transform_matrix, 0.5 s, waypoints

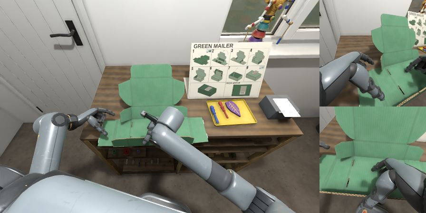R 395 147 815, -39 42 -82, 91 3 -42, 63, tips 17 -9 122, 28 97 126, 6 44 75, -13 40 66. L 386 341 845, 11 -66 -75, -97 -22 6, 60, tips 17 6 124, 28 -98 125, 6 -44 75, -13 -40 67. Base. Head 15 52. Camera 121 19 1404, 59 16 -79, 26 -97 0
right matrix: 0.149 0.909 -0.390 0.395 0.907 0.031 0.419 0.147 0.393 -0.417 -0.820 0.815; gripper: 0.063; thumb: 0.017 -0.009 0.122; index: 0.028 0.097 0.126; middle: 0.006 0.044 0.075; ring: -0.013 0.040 0.066
left matrix: 0.204 -0.973 0.106 0.386 -0.719 -0.223 -0.658 0.341 0.664 0.058 -0.746 0.845; gripper: 0.060; thumb: 0.017 0.006 0.124; index: 0.028 -0.098 0.125; middle: 0.006 -0.044 0.075; ring: -0.013 -0.040 0.067
base: 0.000 0.000 0.000
head: 0.262 0.908

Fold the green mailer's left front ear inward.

right matrix: 0.161 0.893 -0.420 0.392 0.913 0.027 0.406 0.145 0.374 -0.449 -0.812 0.805; gripper: 0.059; thumb: 0.016 -0.008 0.123; index: 0.027 0.091 0.127; ring: -0.013 0.040 0.067
left matrix: 0.187 -0.978 0.091 0.339 -0.724 -0.200 -0.660 0.318 0.664 0.057 -0.746 0.827
